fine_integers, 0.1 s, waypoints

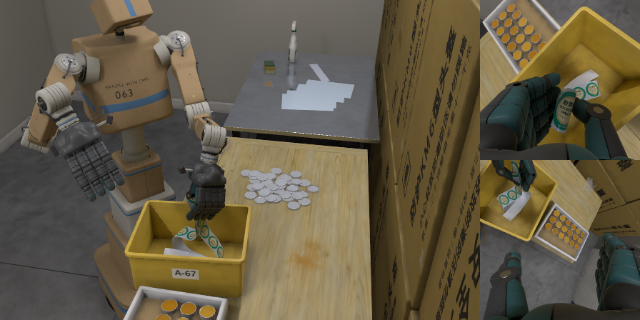R 702 -355 494, 48 21 -85, 87 -22 44, 156, tips 0 -96 181, 43 93 184, 14 93 184, -14 93 184, -43 93 184. L 702 -54 248, 22 -40 -89, -97 -13 -19, 0, tips 0 11 179, 43 -9 183, 14 -9 183, -14 -9 183, -43 -9 183. Camera 1900 -667 1301, -71 46 -53, 55 83 -1
70198,-35523,49448,22007,18593,7811,15640,0,-9582,18063,4273,9289,18366,1424,9289,18366,-1424,9289,18366,-4273,9289,18366,70234,-5367,24782,21539,-19748,6671,0,0,1147,17886,4273,-937,18272,1425,-940,18274,-1424,-943,18275,-4273,-932,18270

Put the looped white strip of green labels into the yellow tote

70203,-35565,49421,21958,18624,7897,15640,0,-9581,18064,4273,9284,18368,1424,9284,18368,-1424,9284,18368,-4273,9284,18368,70581,-5218,18205,21798,-20051,5930,0,0,-574,16954,4273,-228,17989,1424,-229,17990,-1424,-229,17990,-4273,-228,17989
